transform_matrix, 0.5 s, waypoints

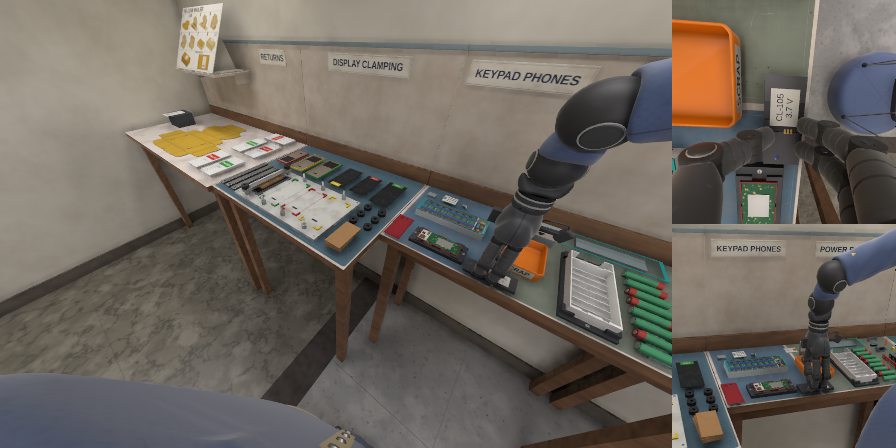R 619 -86 34, -3 0 -100, -99 13 3, 24, tips 0 -22 176, 15 24 178, -15 24 178. Camera 127 41 470, 64 41 -65, 53 -85 0
matrix: -0.128 -0.991 -0.030 0.619 -0.992 0.128 0.003 -0.086 0.001 0.030 -1.000 0.034; gripper: 0.024; thumb: 0.000 -0.022 0.176; index: 0.015 0.024 0.178; middle: -0.015 0.024 0.178

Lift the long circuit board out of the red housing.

matrix: -0.122 -0.992 -0.020 0.619 -0.992 0.122 0.006 -0.086 -0.003 0.021 -1.000 0.034; gripper: 0.032; thumb: 0.000 -0.028 0.176; index: 0.015 0.027 0.178; middle: -0.015 0.027 0.178
